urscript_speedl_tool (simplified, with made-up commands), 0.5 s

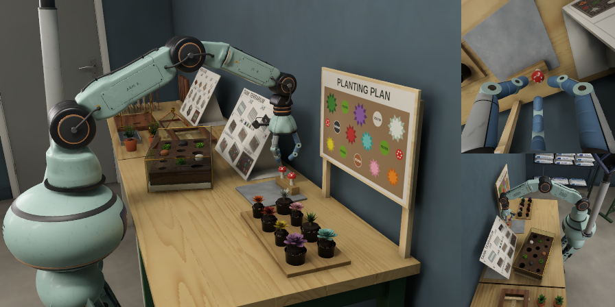R 157 511 1484, 0 100 0, 60 0 80, 37, tips 0 -27 147, 23 13 146, -23 14 146. Base. Camera 626, -1 32 95, 100 4 0

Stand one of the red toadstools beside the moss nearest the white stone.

speedl(in_tool([0.000, -0.003, 0.081, 0.00, 0.00, 0.00]), a=5)
rq_move(188)
set_thumb([0.000, 0.000, 0.000])
set_index([0.000, 0.000, 0.000])
set_middle([0.000, 0.000, 0.000])
set_base([0.000, 0.000, 0.000])
